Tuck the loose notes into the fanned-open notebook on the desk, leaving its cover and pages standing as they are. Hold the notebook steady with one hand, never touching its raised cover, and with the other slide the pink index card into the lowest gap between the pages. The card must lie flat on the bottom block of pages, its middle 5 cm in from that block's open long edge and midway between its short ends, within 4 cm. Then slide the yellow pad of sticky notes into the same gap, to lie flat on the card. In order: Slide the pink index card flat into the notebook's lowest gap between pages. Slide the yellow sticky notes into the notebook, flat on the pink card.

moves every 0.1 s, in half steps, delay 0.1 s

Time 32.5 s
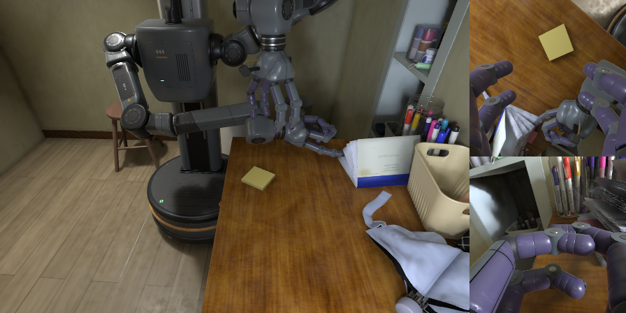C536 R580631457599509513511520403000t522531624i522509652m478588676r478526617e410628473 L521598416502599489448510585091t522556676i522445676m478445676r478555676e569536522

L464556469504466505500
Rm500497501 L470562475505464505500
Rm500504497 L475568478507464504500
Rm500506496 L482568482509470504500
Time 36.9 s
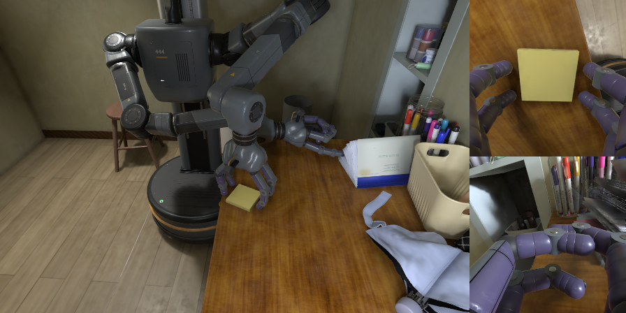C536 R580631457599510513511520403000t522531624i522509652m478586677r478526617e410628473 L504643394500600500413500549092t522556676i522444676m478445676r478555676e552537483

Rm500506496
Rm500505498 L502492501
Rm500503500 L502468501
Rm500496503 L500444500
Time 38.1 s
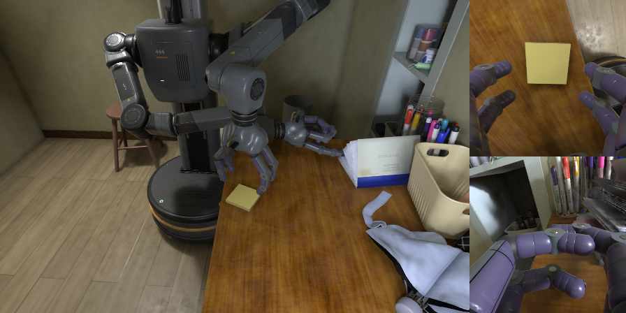C536 R580631457599510513511520403000t522531624i522509652m478586677r478526617e409628473 L504630395500600500413500549092t522556676i522444676m478445676r478556676e553534487

Rm500506496 L499500498e468464503
L499500498e463460502
Rm500504498 Le459460503
Rm500502500 Le457464504
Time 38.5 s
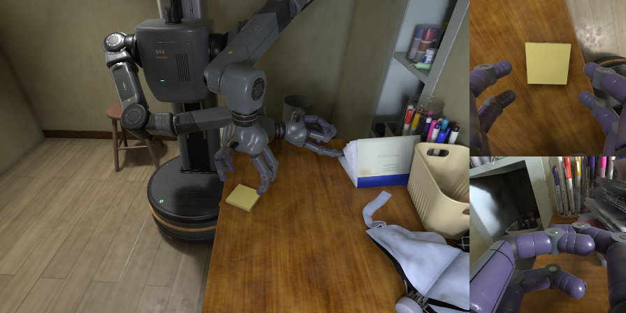C536 R581631458599509514512520403000t522531624i522509652m478589674r478526617e410628473 L504630395500600500413500549092t522556676i522444676m478445676r478556676e546527488

Rm500496503 Le459468503
Rm500494504
Rm500494504
Rm500495503
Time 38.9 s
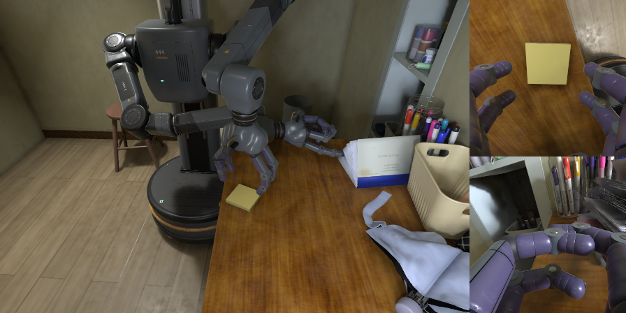C536 R580631457599509514511520403000t522531624i522509652m478587676r478526617e410629473 L504629394500600500413500549092t522556676i522444676m478445676r478556676e539521488

hold
Rm500498500
Rm500503498 L500500500
Rm500506496 L492508488
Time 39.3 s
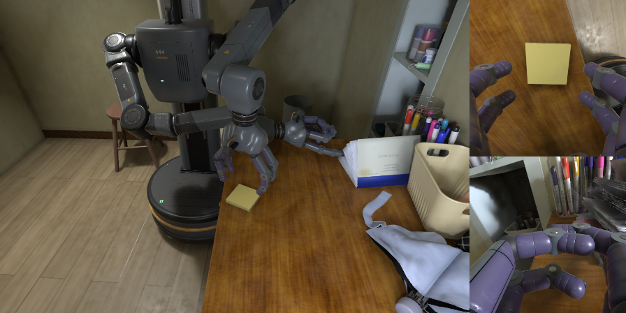C536 R580631457599510513511519403000t522531624i522509652m478585678r478526617e409628473 L504630395500600500413500549092t522556676i522444676m478445676r478556676e539521488

Rm500506496 L483516469e500524469
Rm500506496 L481530464e514542461
Rm500504497 L486546473e523552464
Rm500503499 L492548486e526548474
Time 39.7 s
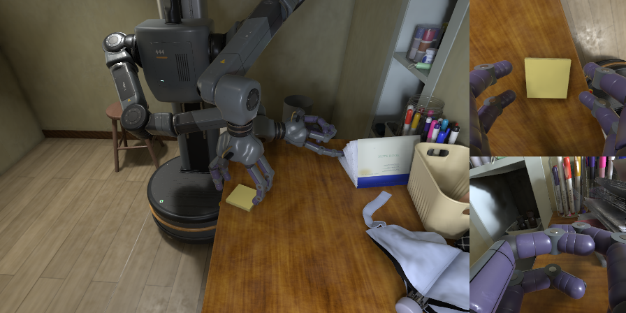C536 R581631458599509514512520403000t522531624i522509652m478589674r478526617e410628473 L501635389500600501413500549092t522556676i522444676m478445676r478556676e539526482

Rm500501501 L496540495e529540486
Rm500495504 L499528498e525530493
Rm500494504 L500518500e518522497
Rm500494504 L500510500e511512501
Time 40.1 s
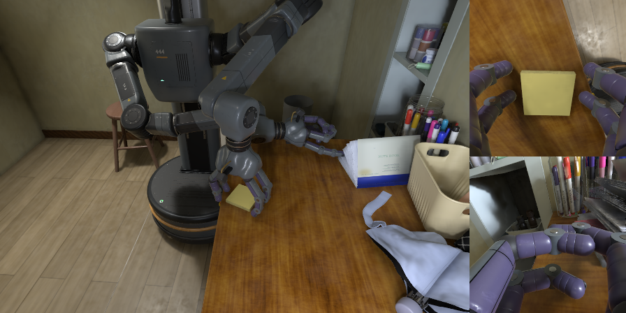C536 R581631457599509513511520403000t522531624i522509652m478588676r478526617e410628473 L501643387500600501413500549092t522556676i522444676m478445676r478556676e545536477

Le504504501
Rm500497500 L501504502500500500500
Rm500504497
Rm500506496 Lt500499500i500502500m500502500r500498500
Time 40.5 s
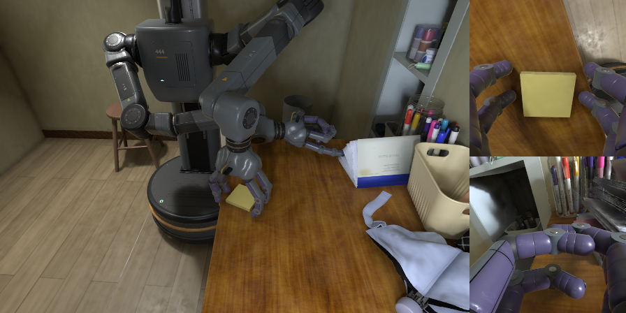C536 R580631457599510513511520403000t522531624i522509652m478585678r478526617e409628473 L501643387500600500413500549092t522556676i522444676m478445676r478556676e546537477

Rm500506496 Lt500490500i500510500m500511500r500490500e504506499
Rm500506496 Lt500488500i500512500m500513500r500488500e508512500
L500504500t500488500i500512500m500512500r500488500
Rm500504498 Lt500489500i500512500m500512500r500488500
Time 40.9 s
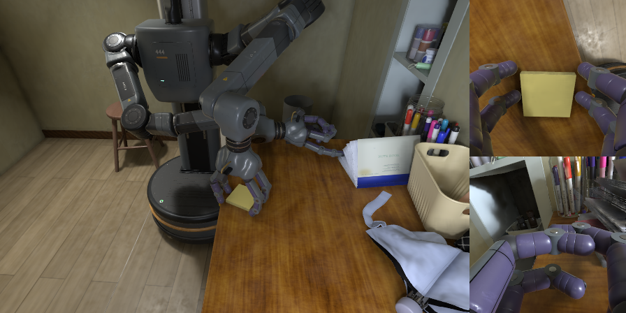C536 R581631458599509514512520403000t522531624i522509652m478588675r478526617e410628473 L501643388500600500413500549078t522548676i522451676m478452676r478550676e547538478

Rm500501501 Lt500495500i500505500m500500501r500500501
Rm500495503 Lt500495500i500505500m500499500
Rm500494504 Lt500499500i500501500m500502500r500498500
Rm500494504 Lt500496499i500506499m500507499r500493499
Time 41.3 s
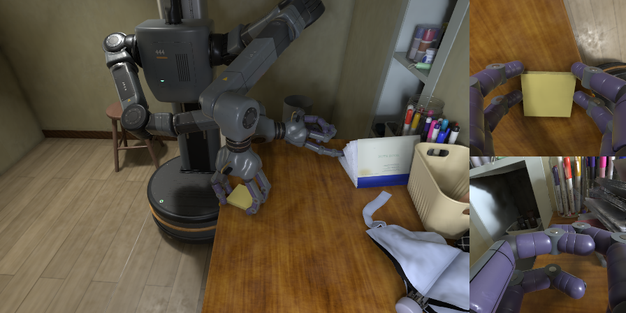C536 R581631458599509514512520403000t522531624i522509652m478588676r478526617e410629473 L501643387500600500413500549059t522539676i522460676m478454676r478547676e547538477

Rm500495503 Lt500493498i500510498m500513498r500488498
Rm500496502 Li500510498m500513498r500487498
Rm500498500 Lr500488499
Rm500503498 Li500503500
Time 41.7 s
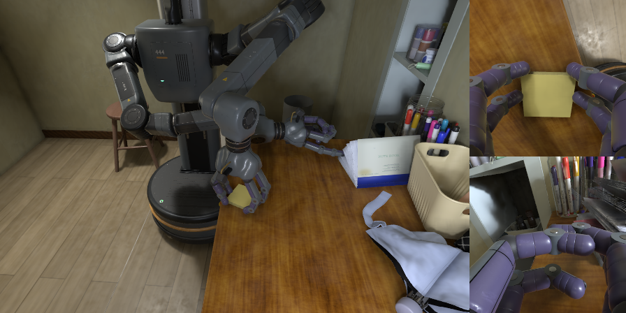C536 R580631457599510513511520403000t522531624i522509652m478585678r478526617e409628473 L500643387500600500413500549044t522532674i522468674m478455675r478546675e547538477

Rm500506496
Rm500506496
Rm500506496
hold
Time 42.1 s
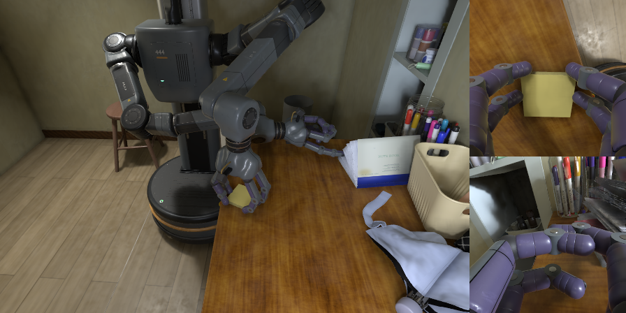C536 R581631458599509514512520403000t522531624i522509652m478588675r478526617e410628473 L501643387500600500413500549042t522532674i522470674m478456675r478546676e547538477

Rm500504498 Le485482500
Rm500502500 Le475472501
Rm500495503 Le473472501
Rm500494504 L501500502e480478502
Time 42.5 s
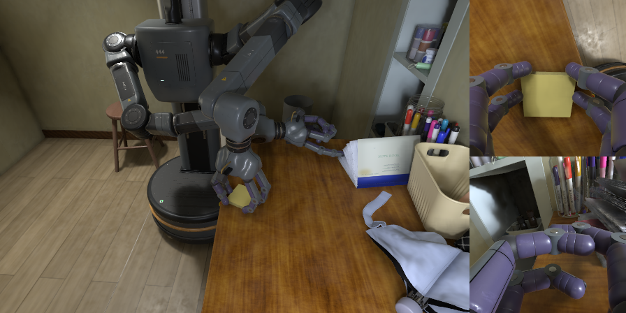C536 R581631458599509514512520403000t522531624i522509652m478589674r478526617e410628473 L500643387500600500413500549042t522532674i522470674m478456675r478546676e544535477

Rm500494504 L501494502e485482504
Rm500494503 L501476502498502499500e495482512
Rm500497502 L503454503496506499500e506482521
Rm500499500 L506434507492512500500e517478537
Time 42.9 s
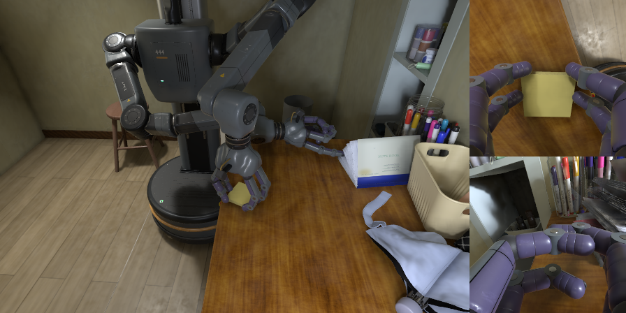C536 R580631457599510513511520403000t522531624i522509652m478585678r478526617e409628473 L500639388500600499414501550042t522531674i522470674m478456675r478546676e541531479

Rm500502498 L511424511489520499500
Rm500506496 L518420518487526497500
Rm500506496 L522422525484530496500
Rm500507496 L527426530486532494500
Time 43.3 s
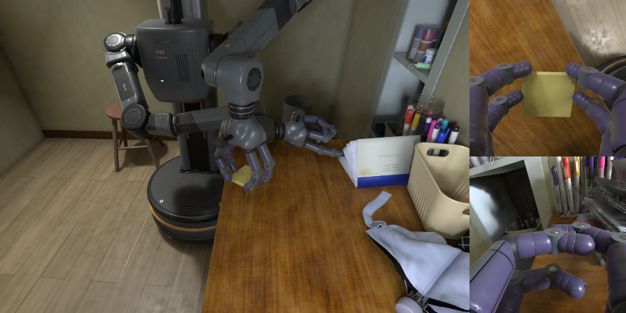C536 R581631457599510513511520403000t522531624i522509652m478587676r478526617e410628473 L504623391500599489423507564042t522531674i522470674m478456675r478546676e547527489

L533430534488534493500
Rm500504499 L538436539490534493500
Rm500501501 L544440544493534491500
Rm500495503 L549446549497536490500
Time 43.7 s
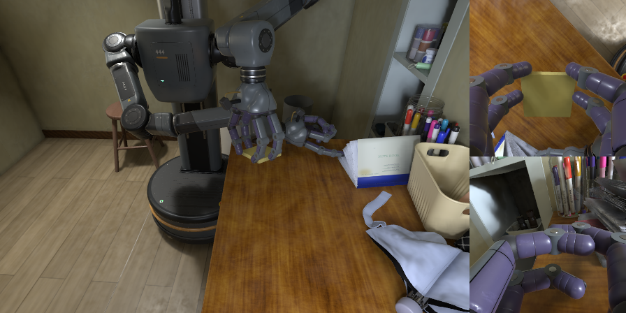C536 R581631458599509514512520403000t522531624i522509652m478590674r478526617e410628473 L511607398501598479443518580042t522531674i522470674m478456675r478546676e559528506

Rm500494504 L554450551499536490500e543532565
Rm500493504 L556454553501534489500
Rm500495503 L559458556506534490500
Rm500497501 L562466557507536490500
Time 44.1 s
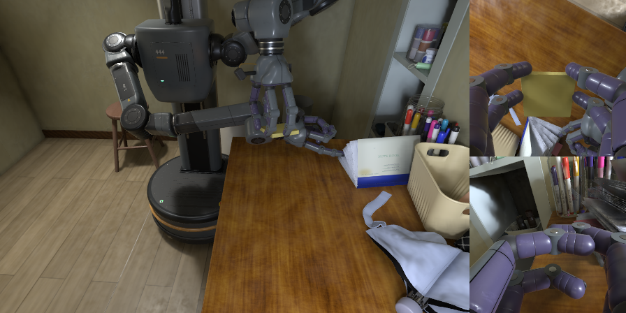C536 R580631457599510513511520403000t522531624i522509652m478586678r478526617e409628473 L523596410502597477468523592042t522531674i522470674m478456675r478546676e569536520

Rm500501498 L564472557509536489500
Rm500506496 L564474557510534491500
Rm500506496 L562478557512532492500e513528540
Rm500507496 L564484559512534492500e498494552
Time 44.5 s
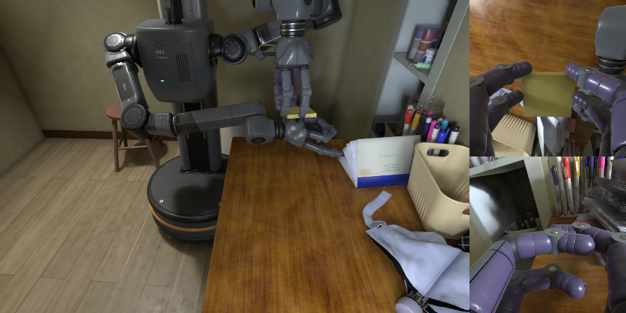C536 R581631457599510513511519403000t522531624i522509652m478586676r478526617e410628473 L535591421502598480493520598042t522531674i522470674m478456675r478546676e578550530

L567484560512534492500e495490557
L567488560513534494500e495498555
Rm500502500 L571494559513534496500e492498554
Rm500498502 L571498561512536497500
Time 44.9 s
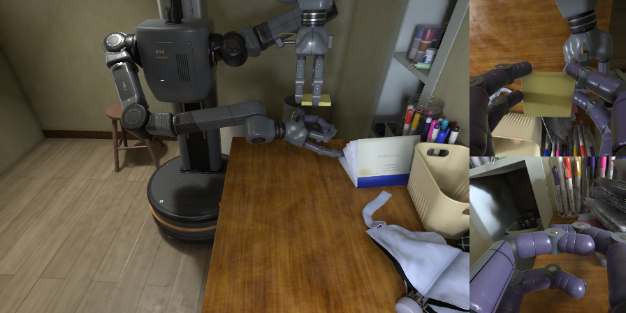C536 R581631458599509514512520403000t522531624i522509652m478590674r478526617e410628473 L549587434501599487520512597042t522531674i522470674m478456675r478546676e577550542

Rm500494504 L571500561511536495500
Rm500494504 L571506561509536495500
Rm500494503 L573512559509536495500
L573516559509534495500
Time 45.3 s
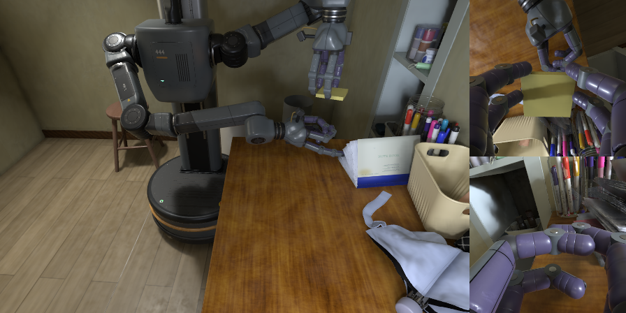C536 R580631457599510513511520403000t522531624i522509652m478587677r478526617e409628473 L564588447501600493547506588042t522531674i522470674m478456675r478546676e575551555

Rm500497500 L572520557507534496500
Rm500502498 L571526553507536496500
Rm500506496 L568532549507536496500
Rm500506496 L567540546507536496500
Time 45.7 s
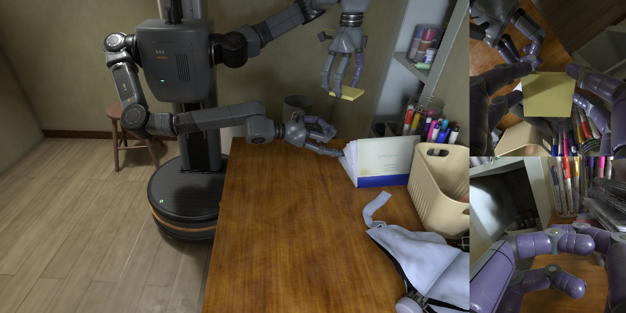C536 R581631457599510513511519403000t522531624i522509652m478586676r478526617e409628473 L581593461502600498572500569042t522531674i522470674m478456675r478546676e572552566

Rm500506496 L563548540507536496500
L559558531508536498500
Rm500504499 L554566522506536500500
Rm500496503 L545572512507536502500
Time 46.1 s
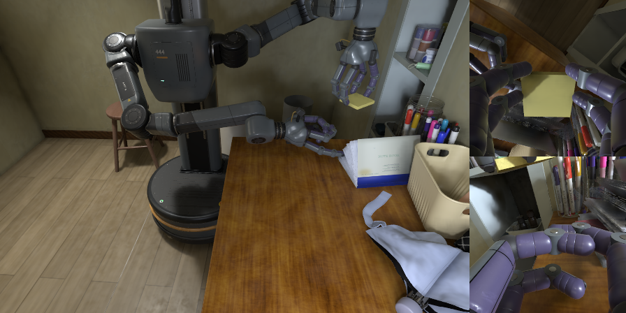C536 R581631458599509514512520403000t522531624i522509652m478590674r478526617e410628473 L595605469503600502588496547042t522531674i522470674m478456675r478546676e570554572

Rm500494504 L536576502507536502500
Rm500494504 L526582490507534504500
Rm500494504 L520584482508532506500
Rm500496503 L512568482505526505500
